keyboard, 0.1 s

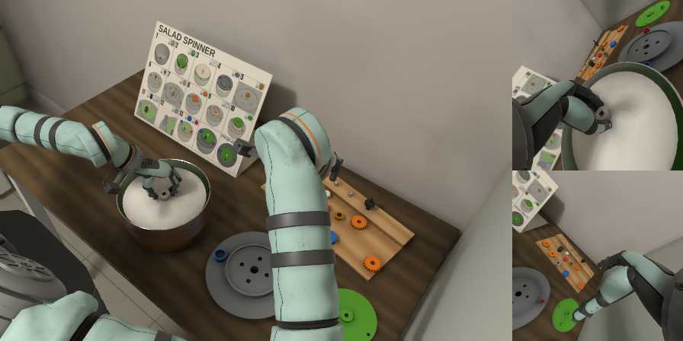R 104 520 437, 0 100 0, 64 0 76, 81, tips 13 -10 103, 18 89 104, 3 90 105. L -191 759 622, 3 100 -1, -93 2 -36, 26, tips 12 -20 105, 18 -59 106, 3 -59 106. Base. Camera 878, 2 74 68, 100 -3 0

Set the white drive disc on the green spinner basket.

L> z6
